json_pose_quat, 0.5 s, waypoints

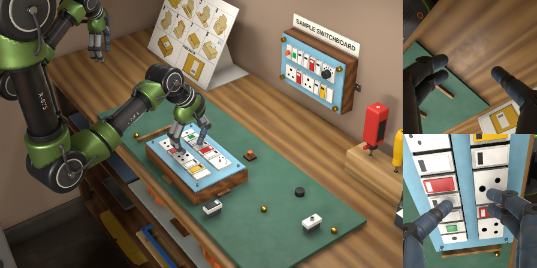R 469 -136 92, -6 0 -100, -100 2 6, 44, tips 0 -31 145, 12 29 147, -12 30 146. L 462 386 165, 0 0 -100, 73 69 0, 56, tips 0 37 146, 12 -36 146, -12 -36 147. Base. Camera -131 -1194 1006, 42 69 -59, 83 -55 -6
{"right": {"position": [0.469, -0.136, 0.092], "rotation": [0.020, 0.701, -0.713, -0.022], "gripper": 0.044, "thumb": [0.000, -0.031, 0.145], "index": [0.012, 0.029, 0.147], "middle": [-0.012, 0.030, 0.146]}, "left": {"position": [0.462, 0.386, 0.165], "rotation": [0.001, -0.396, -0.918, 0.001], "gripper": 0.056, "thumb": [0.000, 0.037, 0.146], "index": [0.012, -0.036, 0.146], "middle": [-0.012, -0.036, 0.147]}, "base": [0.000, 0.000, 0.000]}

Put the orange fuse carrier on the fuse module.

{"right": {"position": [0.574, -0.187, 0.098], "rotation": [0.009, 0.581, -0.814, -0.007], "gripper": 0.022, "thumb": [0.000, -0.018, 0.143], "index": [0.012, 0.018, 0.145], "middle": [-0.012, 0.019, 0.145]}, "left": {"position": [0.461, 0.386, 0.166]}}
